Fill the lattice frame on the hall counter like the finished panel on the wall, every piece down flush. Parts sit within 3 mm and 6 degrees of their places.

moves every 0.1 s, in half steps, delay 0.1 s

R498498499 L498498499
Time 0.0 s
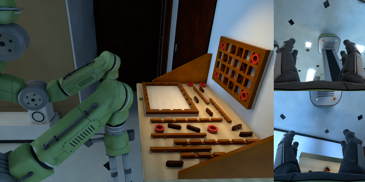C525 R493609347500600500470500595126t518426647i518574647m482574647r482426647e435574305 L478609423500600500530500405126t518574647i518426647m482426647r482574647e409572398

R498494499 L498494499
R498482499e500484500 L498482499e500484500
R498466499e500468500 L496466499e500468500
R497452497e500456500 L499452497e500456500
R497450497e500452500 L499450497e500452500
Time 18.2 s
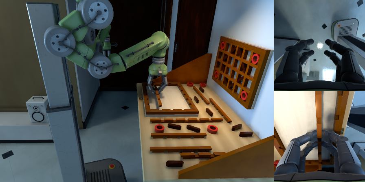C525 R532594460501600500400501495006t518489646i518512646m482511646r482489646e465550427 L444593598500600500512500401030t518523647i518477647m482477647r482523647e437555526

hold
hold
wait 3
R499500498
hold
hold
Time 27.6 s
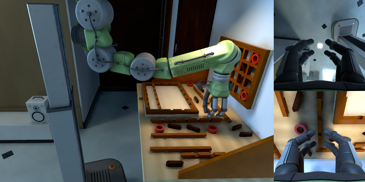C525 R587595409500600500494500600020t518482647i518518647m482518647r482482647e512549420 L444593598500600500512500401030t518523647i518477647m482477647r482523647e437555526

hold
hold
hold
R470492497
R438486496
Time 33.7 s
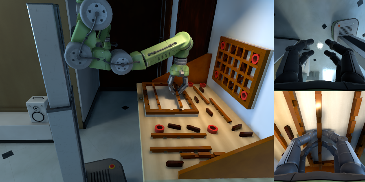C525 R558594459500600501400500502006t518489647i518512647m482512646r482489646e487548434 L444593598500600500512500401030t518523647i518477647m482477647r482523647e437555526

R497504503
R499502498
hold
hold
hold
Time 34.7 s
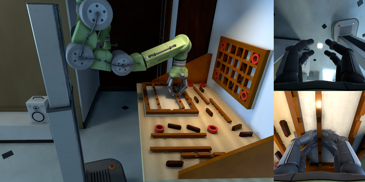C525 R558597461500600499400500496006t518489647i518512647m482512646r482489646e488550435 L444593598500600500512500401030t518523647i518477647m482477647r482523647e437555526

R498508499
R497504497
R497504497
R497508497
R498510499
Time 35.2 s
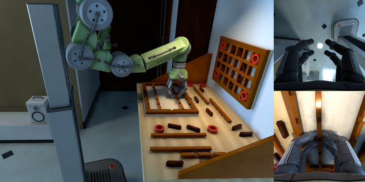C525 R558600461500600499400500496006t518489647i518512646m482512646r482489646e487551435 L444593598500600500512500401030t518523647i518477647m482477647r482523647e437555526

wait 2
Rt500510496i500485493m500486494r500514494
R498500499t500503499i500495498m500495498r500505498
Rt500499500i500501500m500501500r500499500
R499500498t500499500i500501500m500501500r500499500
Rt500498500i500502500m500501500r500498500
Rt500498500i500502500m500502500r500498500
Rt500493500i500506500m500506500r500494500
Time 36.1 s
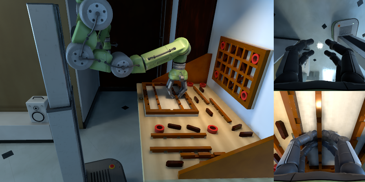C525 R558600461500600499400500496010t518487647i518514647m482514646r482487646e487552435 L444593598500600500512500401030t518523647i518477647m482477647r482523647e437555526

Rt500486500i500512500m500513500r500488500
Rt500484499i500515499m500513500r500487500
Rt500486499i500514499m500511500r500488500
Rt500495500i500506500m500507500r500491500
Rt500502500i500499500m500505500
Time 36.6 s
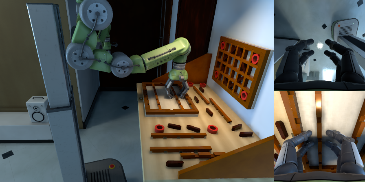C525 R558600461500600499400500496040t518471646i518528646m482526646r482475646e487552435 L444593598500600500512500401030t518523647i518477647m482477647r482523647e437555526

Rt500505501i500496501
Rr500498501
Rm500500501r500499501
R498496499t500503500i500497500m500498501r500501501
R498482499t500505500i500495500m500491500r500508500
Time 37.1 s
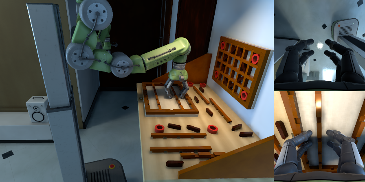C525 R558600461500600499400500496037t518474647i518527647m482530646r482470646e487552435 L444593598500600500512500401030t518523647i518477647m482477647r482523647e437555526

R500470492500502500500t500505500i500495500m500488500r500512500
R504466474500510500500t500505500i500495500m500494500r500506500
R509470453500520500500t500504500i500495500m500495500r500505500
R513482433500530500500t500503499i500496499m500496499r500504499
R518492421500534500500t500501500i500499500m500499500r500501500
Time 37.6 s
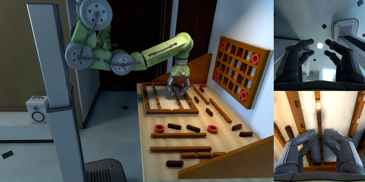C525 R560594456500600499400500504023t518481647i518520647m482521647r482479647e488549434 L444593598500600500512500401030t518523647i518477647m482477647r482523647e437555526

R520498416500536500500t500502499i500497499m500496499r500504499
R518498415500536500500t500507498i500490497m500490497r500510497
R518498417500536500500t500499500i500500501m500499500r500501500
R518498417500536500500t500498501i500502501m500502501r500498501
R516500418498536501500
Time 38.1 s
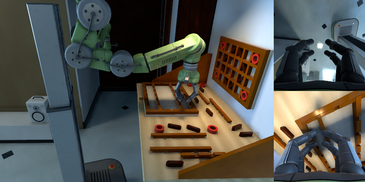C525 R565593434500600501407500537011t518486645i518513645m482513645r482487645e490549429 L444593598500600500512500401030t518523647i518477647m482477647r482523647e437555526

R516498418498536499500
R518498417498538499500
R518498417500538500500
R518500417500536500500
R518500417498536499500
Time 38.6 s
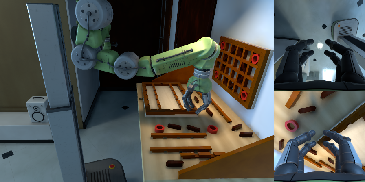C525 R570593411499600501425499567019t518482647i518518647m482518647r482482647e497549422 L444593598500600500512500401030t518523647i518477647m482477647r482523647e437555526

R516498418498536499500
R516498418499536498500
R518498415499536498500
R518498417498536501500
R517498419498536501500
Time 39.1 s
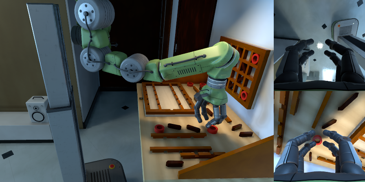C525 R576593388500600501452499588020t518482647i518518647m482518647r482482647e505548413 L444593598500600500512500401030t518523647i518477647m482477647r482523647e437555526

R516498418499536498500
R516498418499536498500
R516500422498536499500
R515502433498530499500
R509506449498522499500
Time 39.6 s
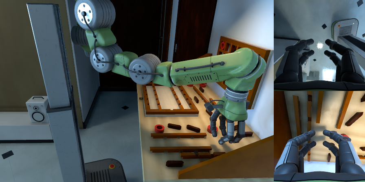C525 R581593368500600501481499598020t518482647i518518647m482518647r482482647e514545401 L444593598500600500512500401030t518523647i518477647m482477647r482523647e437555526

R503506476499512498500
R499504496
hold
hold
hold
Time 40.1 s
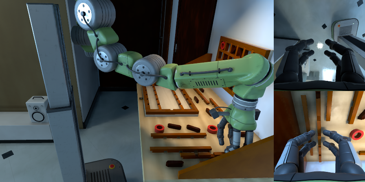C525 R583595359500600500495500600020t518482647i518518647m482518647r482482647e517545397 L444593598500600500512500401030t518523647i518477647m482477647r482523647e437555526

hold
hold
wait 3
R497498503
hold
hold
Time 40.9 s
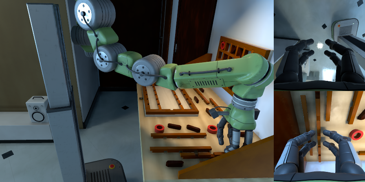C525 R583595360500600500495500600020t518482647i518518647m482518647r482482647e517545397 L444593598500600500512500401030t518523647i518477647m482477647r482523647e437555526

R497514503
R497532503
R497538503498500501500
R498534501
R498520501
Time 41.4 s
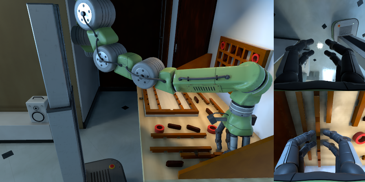C525 R583602360500600500495500600020t518482647i518518647m482518647r482482647e516548398 L444593598500600500512500401030t518523647i518477647m482477647r482523647e437555526

hold
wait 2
Rt500505500i500495500m500495500r500505500
hold
Rt500505500i500495500m500495500r500505500
Rt500505500i500495500m500495500r500505500
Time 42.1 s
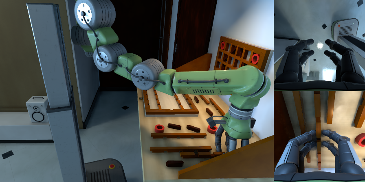C525 R583603360500600499495501600013t518485647i518515647m482515647r482485647e516549398 L444593598500600500512500401030t518523647i518477647m482477647r482523647e437555526

Rt500505500i500495500m500495500r500505500
Rt500502499i500496499m500496499r500503499
Rt500507496i500489495m500489495r500511495
Rt500512494i500482491m500482491r500518491
R498486501t500514493i500480490m500480490r500520490
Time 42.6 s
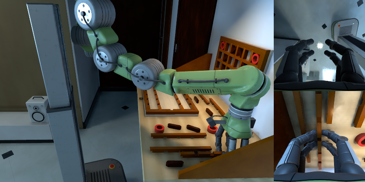C525 R583603360500600499495501600008t518488647i518512647m482512647r482488647e516549398 L444593598500600500512500401030t518523647i518477647m482477647r482523647e437555526

R498462501t500513494i500481491m500481491
R495448512500498500500
R489454533500494500500
R485468561500488500500
R481482587500482500500
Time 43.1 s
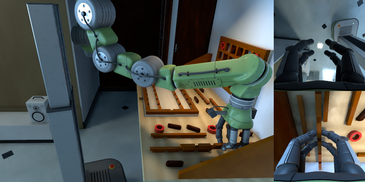C525 R582595363500600499493501600006t518489646i518511646m482511646r482489646e515546400 L444593598500600500512500401030t518523647i518477647m482477647r482523647e437555526

R479492601501480502500
R478498605501478502500
R476498606502476501500
R475500604502476501500
R475500602500474500500
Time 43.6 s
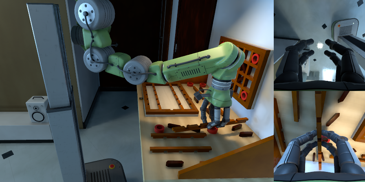C525 R577592389500600499474501597006t518489646i518511646m482511646r482489646e506550413 L444593598500600500512500401030t518523647i518477647m482477647r482523647e437555526

R475500604500474500500
R473500602502472501500
R471500603502470501500
R471500603501470502500
R470500601502468501500e471494528
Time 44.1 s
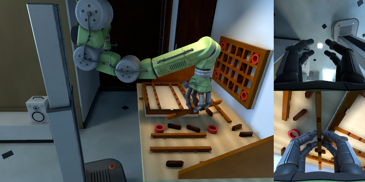C525 R570593417501600499451501587006t518489646i518511646m482511646r482489646e497553424 L444593598500600500512500401030t518523647i518477647m482477647r482523647e437555526

R469500597502466501500e470490526
R468498594502464499500e474494523
R468500587502464499500e477496520 Le500502500
R468500579502464501500e482502516
R469498568501464502500
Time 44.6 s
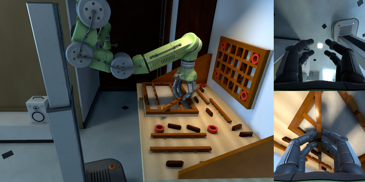C525 R562593443501600500426501567006t518489646i518511646m482511646r482489646e489551431 L444593598500600500512500401030t518523647i518477647m482477647r482523647e437555526

R470498557500464500500
R469498549502464499500
R468500539502464501500
R470498530502464501500
R469500522502464499500
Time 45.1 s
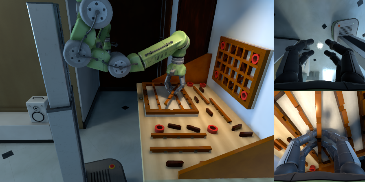C525 R554593459500600500407500538006t518489646i518511646m482511646r482489646e484551434 L444593598500600500512500401030t518523647i518477647m482477647r482523647e437555526

R472502511500464500500e480506496
R471504503500462500500e482510495
R475504495502466501500e481508491
R478504490502472501500
R484506490500482500500
